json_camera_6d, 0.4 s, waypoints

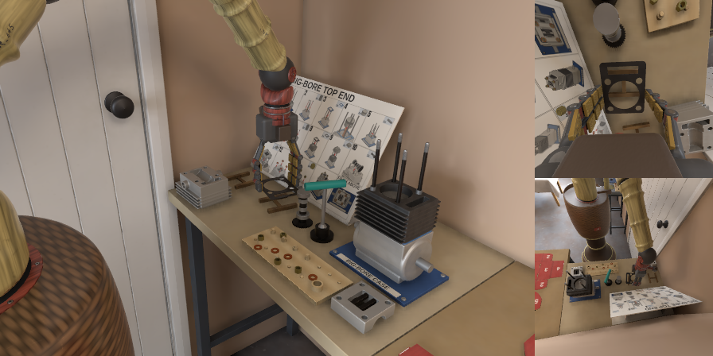R 23 9 1122, 0 90 44, -91 18 -36, 83. Base. Camera 562, 0 -90 -44
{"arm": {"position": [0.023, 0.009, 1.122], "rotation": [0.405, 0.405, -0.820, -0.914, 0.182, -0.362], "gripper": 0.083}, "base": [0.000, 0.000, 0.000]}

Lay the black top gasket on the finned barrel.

{"arm": {"position": [0.024, -0.122, 1.057], "rotation": [0.457, 0.399, -0.795, -0.890, 0.202, -0.410], "gripper": 0.079}, "base": [0.000, 0.000, 0.000]}
